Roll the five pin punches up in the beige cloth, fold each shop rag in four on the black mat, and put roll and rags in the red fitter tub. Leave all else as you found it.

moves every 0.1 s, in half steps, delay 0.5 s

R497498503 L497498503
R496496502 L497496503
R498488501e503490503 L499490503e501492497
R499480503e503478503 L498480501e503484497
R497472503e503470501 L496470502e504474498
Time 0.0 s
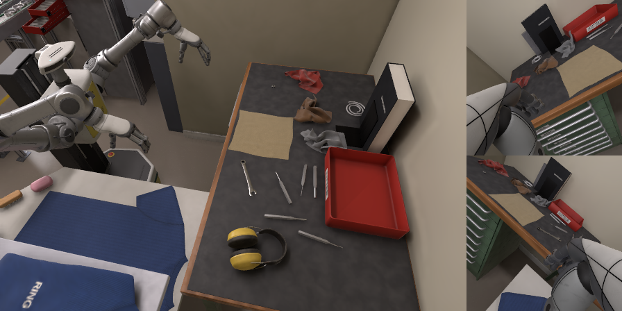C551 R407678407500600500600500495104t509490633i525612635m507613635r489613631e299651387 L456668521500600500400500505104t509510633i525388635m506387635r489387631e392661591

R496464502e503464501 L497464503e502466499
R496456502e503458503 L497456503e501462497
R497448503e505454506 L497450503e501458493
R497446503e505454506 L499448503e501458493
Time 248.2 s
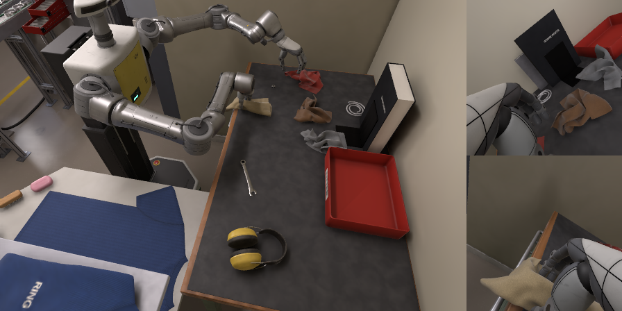C551 R510718507492600502526500597046t514520634i524582635m507582635r489580631e467666404 L567680521513599495408514536054t513484634i525414635m507414635r489414632e481655600

Rt501508499
Rt501508499 Le505514491
Rt501508499 L497496497e508550479
Rt501508499 Le511574466
Rt501508499 Le510582458
Rt501508499 Le510582449
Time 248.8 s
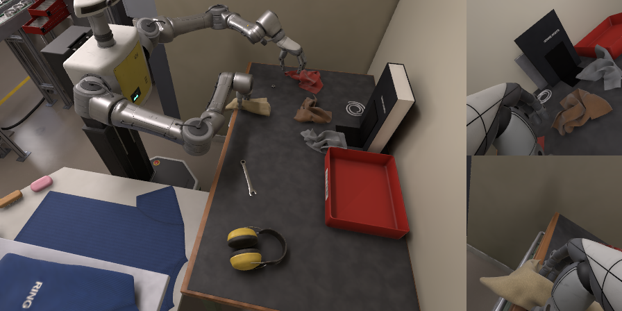C551 R509718508492600502526500597046t514520634i524582635m507582635r489580631e467666404 L567680521513599495408514536054t513484634i525414635m507414635r489414632e481655600

Rt501508499 Le508580441
Rt501508499 L499500498502500499500e508574435
Rt501508499 Le507568429
Rt501508499 Le505556434
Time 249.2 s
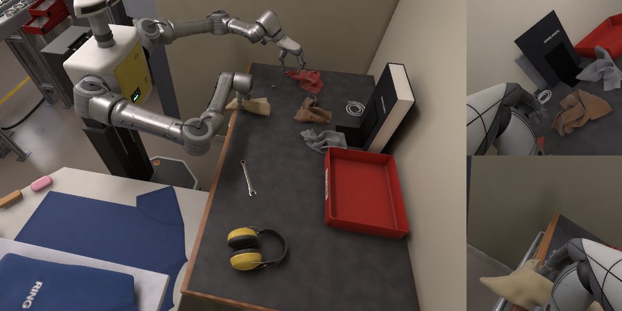C551 R509718508492600502526500597046t514520634i524582635m507582635r489580631e467666404 L567679521513599494408514536054t513484634i525414635m507414635r489414632e483668594

Rt501508499 L497498497
Rt501508499
Rt501508499
Rt501508499
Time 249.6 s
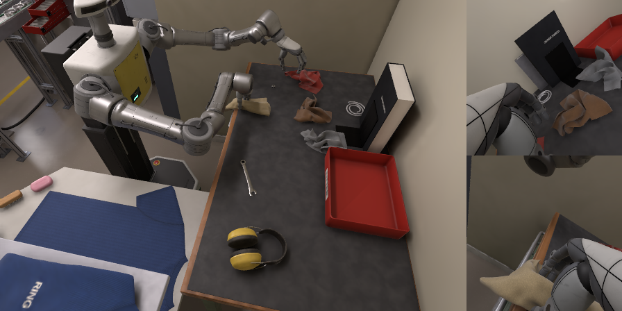C551 R509718508492600502526500597046t514520634i524582635m507582635r489580631e467666404 L567680521513599494408514536054t513484634i525414635m507414635r489414632e484684582

Rt501508499
Rt501508499 Lt501496501i500495500m500499501
Rt501508499 Lt504478501i501477497m499487502r500493500
Rt501508499 Lt509449494i503453487m499462501r498472499
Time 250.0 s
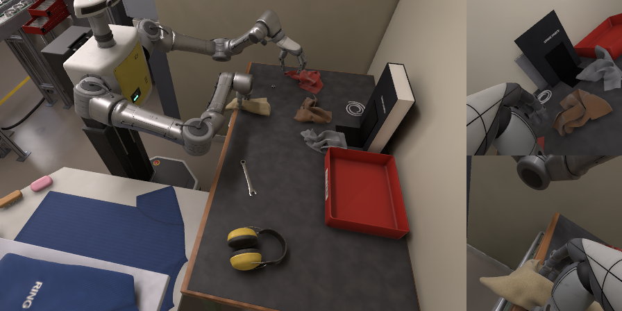C551 R509718508492600502526500597046t514520634i524582635m507582635r489580631e467666404 L567680521513599495408514536054t513484634i525414635m507414635r489414632e484687578

Rt501508499 Lt515425474i503446478m498440489r495449489
Rt501508499 Lt514432467i502459478m498441479r494448481
Rt501508499 Lt509458473m499464480r494460476
Rt501508499 Lt504485488i500491492m500485488r497479484
Rt501508499 Lt502494493i501494494m500491491r498489490
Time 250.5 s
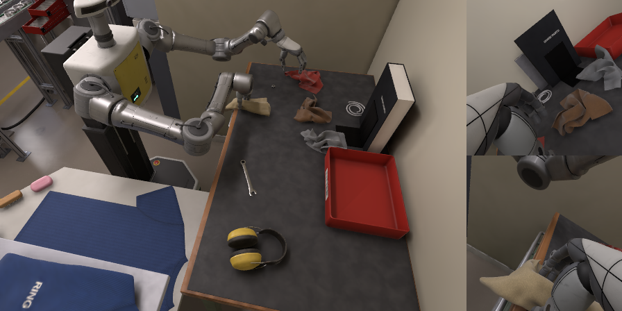C551 R509718508492600502526500597046t514520634i524582635m507582635r489580631e467666404 L567680521513599495408514536052t516464635i526391633m506399638r488404632e484687578

Rt501508499 Li501495494m500493493
Rt501508499 L491500504499502498500
Rt501508499 L481504511498506496500t500499499i500498497m500498498
Rt501508499 L468508521496510495500i500497497
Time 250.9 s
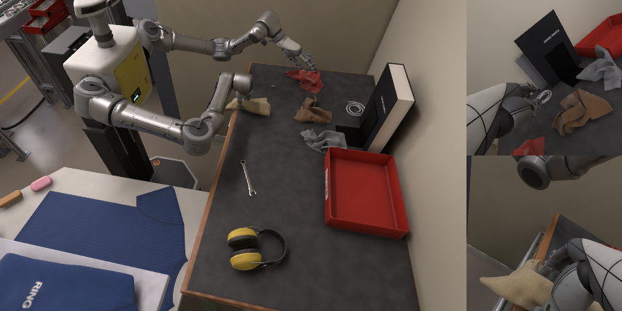C551 R509718508492600502526500597046t514520634i524582635m507582635r489580631e467666404 L567680521513599495408514536036t530399605i528350610m505342617r482348609e484687578

Rt501508499 L457510531494516492500
Rt501508499 L446516540491520491500
Rt501508499 L436520547491524489500i500498498
Rt501508499 L429522552490528487500i500500499e424550561
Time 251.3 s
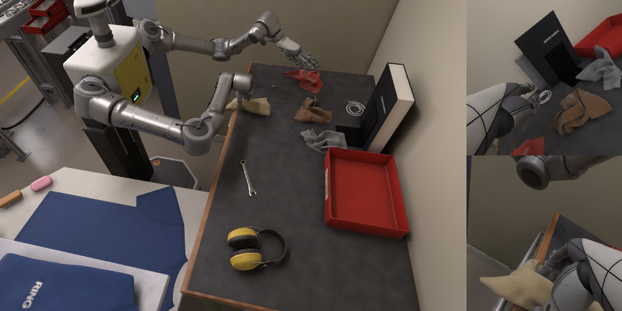C551 R509718508492600502526500597046t514520634i524582635m507582635r489580631e467666404 L566680522514599494409516538038t530396601i529348608m505335610r481344605e482689580

Rt501508499 L428524555490528487500i500500499
Rt501508499 L428526555488528488500i500499498
Rt501508499 L427524553489528490500i500499498
Rt501508499 L427524551490528487500
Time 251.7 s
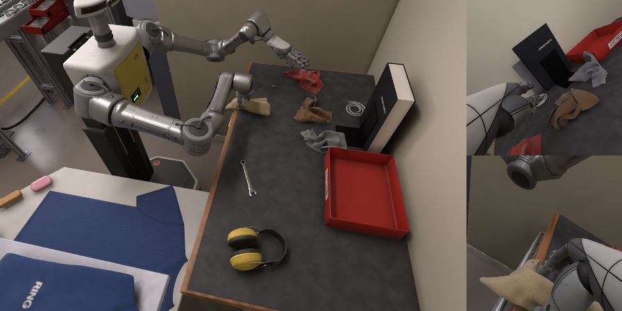C551 R509718508492600502526500597046t514520634i524582635m507582635r489580631e467666404 L553684532521596484418526552040t530395601i529344603m505334610r481344605e471697592

Rt501508499 L429526548490528487500i501498497e415532535
Rt501508499 L430530543491528491500e422528527
Rt501508499 L426532536494530496500i501497496e430518525
Rt501508499 L426534530496530500500
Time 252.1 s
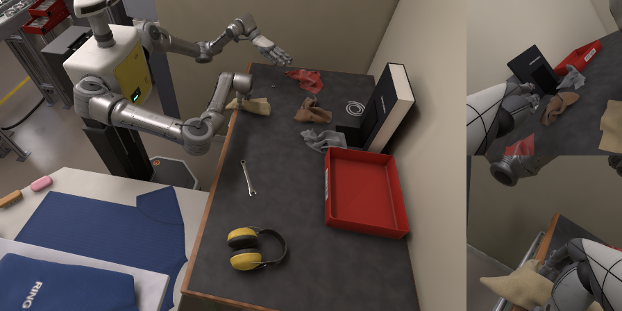C551 R509718508492600502526500597046t514520634i524582635m507582635r489580631e467666404 L540689542526593473432537563038t530395601i528347607m505334610r481344605e451707605

Rt501508499 L423536524498530501500
Rt501508499 L422538518501530502500
Rt501508499 L422538516501530502500
Rt501508499 L424542513499532503500
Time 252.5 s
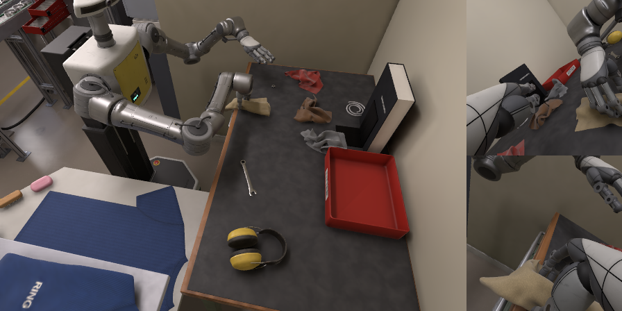C551 R509718508492600502526500597046t514520634i524582635m507582635r489580631e467666404 L525695551527588462450547573038t531395601i529348608m505334610r481344605e433713612

Rt501508499 L430548510500534504500e469510499
Rt501508499 L442556507500530504500
Rt501508499 L452568502501522502500
Rt501508499 L465578496501516502500
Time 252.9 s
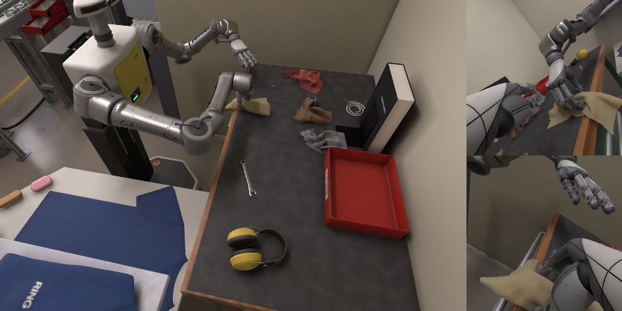C551 R509718508492600502526500597046t514520634i524582635m507582635r489580631e467666404 L508704556519588457467547582038t531395601i529348608m505334610r481344605e420715616

Rt501508499 L479582492501514502500
Rt501508499 L490578492501510502500
Rt501508499 L492568493501508502500
Rt501508499 L495552494500506500500
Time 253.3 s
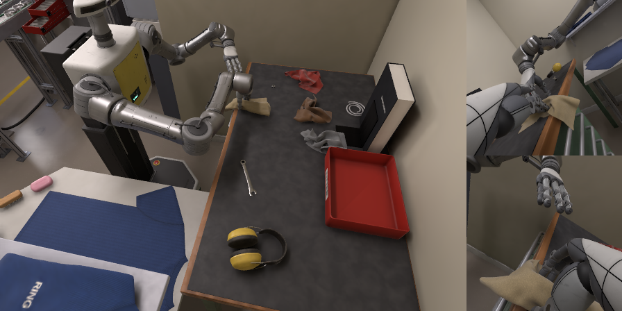C551 R509718508492600502526500597046t514520634i524582635m507582635r489580631e467666404 L494719557509588454486547587038t531395601i529348608m505334610r481344605e411718615

Rt501508499 L495536494502504499500
Rt501508499 L496520495
Rt501508499
Rt501508499 L499500498500500500500
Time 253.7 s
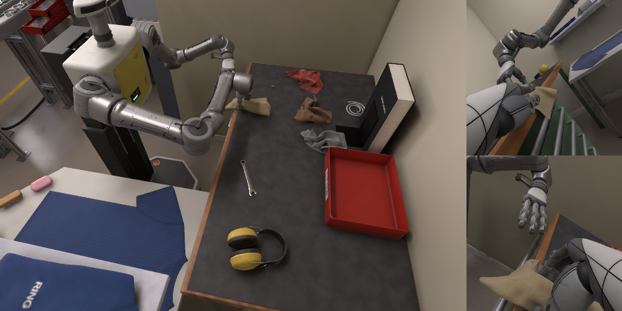C551 R509718508492600502526500597046t514520634i524582635m507582635r489580631e467666404 L492733556504588453491547588038t531395601i529348608m505334610r481344605e407722611

Rt501508499
Rt501508499
Rt501508499
Rt501508499 L498502496497500499500
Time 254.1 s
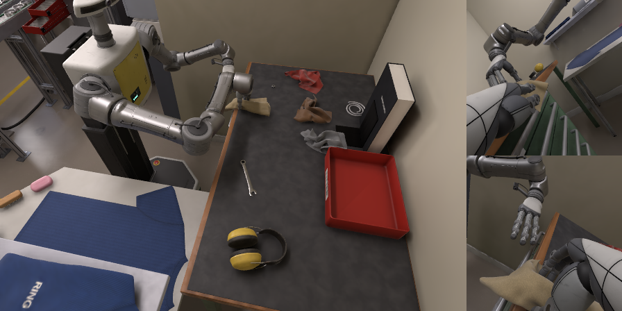C551 R509718508492600502526500597046t514520634i524582635m507582635r489580631e467666404 L491739555504588453493547588038t531395601i529348608m505334610r481344605e407724610

Rt501508499 L499506494496502500500
Rt501508499 L500506491496502500500
Rt501508499 L499506489
Rt501508499 L498506490496500500500
Rt501508499 L498506492
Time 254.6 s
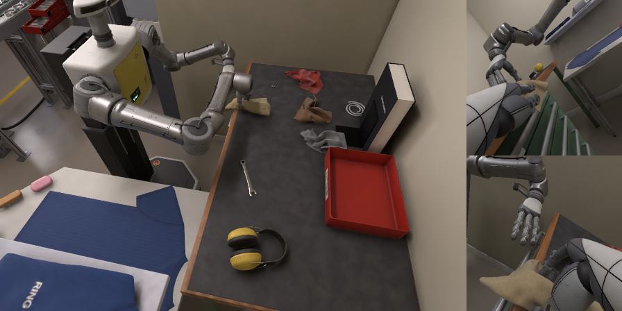C551 R509718508492600502526500597046t514520634i524582635m507582635r489580631e467666404 L491739555504588453493547588038t531395601i529348608m505334610r481344605e407724610

Rt501508499 L498506492496502500500
Rt501508499 L498506492496502500500
Rt501508499 L498506492496502500500
Rt501508499 L498506492496500500500
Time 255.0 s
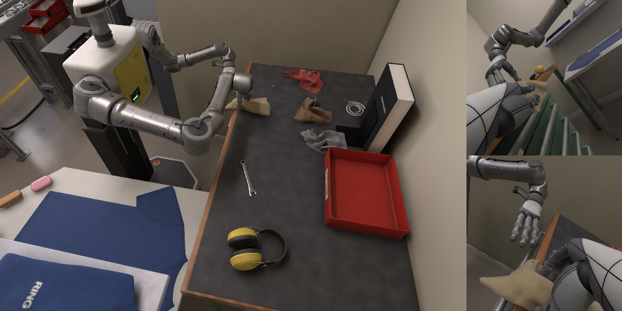C551 R509718508492600502526500597046t514520634i524582635m507582635r489580631e467666404 L492741553503587450494550586038t531395601i529348608m505334610r481344605e407725608

Rt501508499 L500506491496500500500
Rt501508499 L500508491496502500500
Rt501508499 L498508490497502497500
Rt501508499 L498506490497500497500
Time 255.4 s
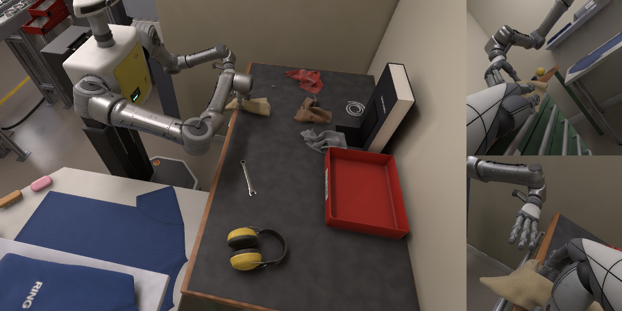C551 R509718508492600502526500597046t514520634i524582635m507582635r489580631e467666404 L492743551503585447495553584038t530395601i529348608m505334610r481344605e407727606

Rt501508499 L498506492496500500500
Rt501508499 L500506491496502500500
Rt501508499 L500506491496502500500
Rt501508499 L498506492
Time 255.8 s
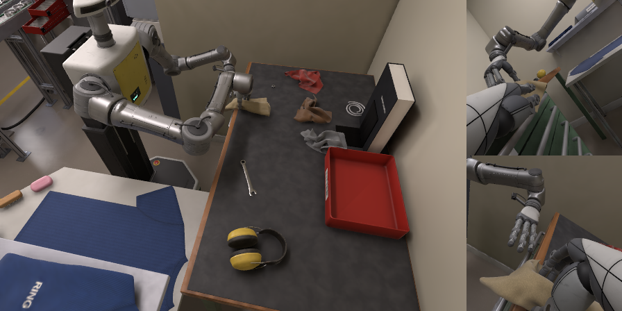C551 R509718508492600502526500597046t514520634i524582635m507582635r489580631e467666404 L492745550502583444496556583038t531395601i529348608m505334610r481344605e408728604

Rt501508499 L498506492496500500500
Rt501508499 L498506490496500500500
Rt501508499 L498504490496502500500
Rt501508499 L498504490
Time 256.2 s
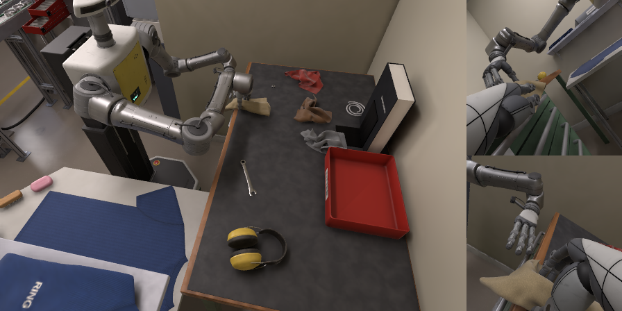C551 R509718508492600502526500597046t514520634i524582635m507582635r489580631e467666404 L492746548502581441497559581038t530395601i529348608m505334610r481344605e408729603

Rt501508499 L498504490497500499500
Rt501508499 L499504489496500500500
Rt501508499 L497502488496502500500
Rt501508499 L497502488
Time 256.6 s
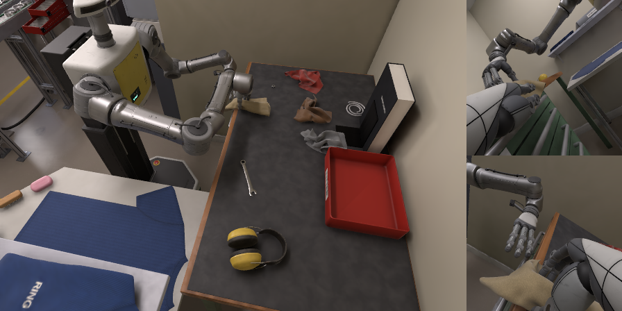C551 R509718508492600502526500597046t514520634i524582635m507582635r489580631e467666404 L492748546502579439497562579038t530395601i529348608m505334610r481344605e408730601

Rt501508499 L497502488
Rt501508499 L497500488
Rt501508499 L497500488
Rt501508499 L497500488
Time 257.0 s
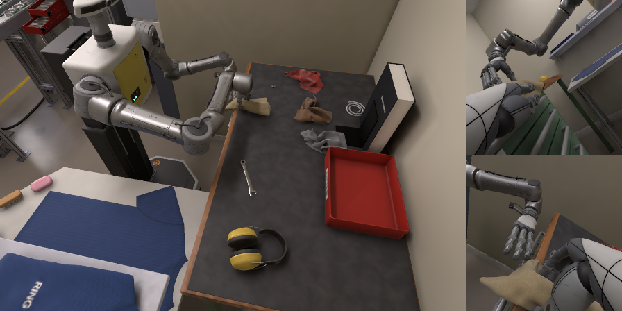C551 R509718508492600502526500597046t514520634i524582635m507582635r489580631e467666404 L492749544502577436498564577038t530395601i529348608m505334610r481344605e408732599

Rt501508499 L497498488
Rt501508499 L497498488
Rt501508499 L496498486
Rt501508499 L496498486
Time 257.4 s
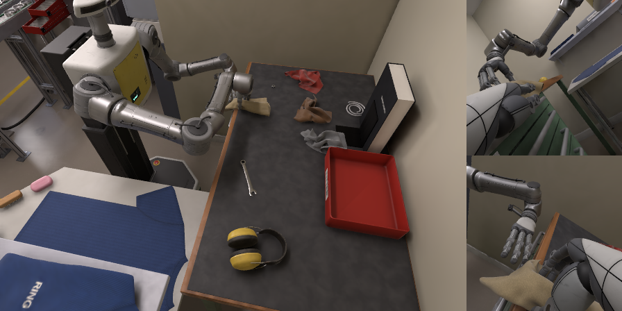C551 R509718508492600502526500597046t514520634i524582635m507582635r489580631e467666404 L492749541501577436498564577038t531395601i529348608m505334610r481344605e408732598

Rt501508499 L497498488
Rt501508499 L497498488
Rt501508499 L497498488
Rt501508499 L494498487
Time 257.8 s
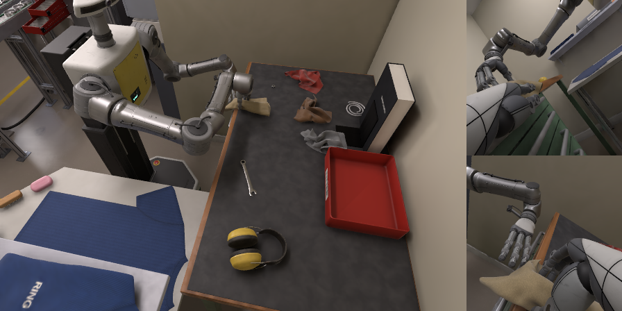C551 R509718508492600502526500597046t514520634i524582635m507582635r489580631e467666404 L492750539501577436498564577038t531395601i529348608m505334610r481344605e408733597

Rt501508499 L494498487
Rt501508499 L497498488
Rt501508499 L497498488
Rt501508499 L497498488
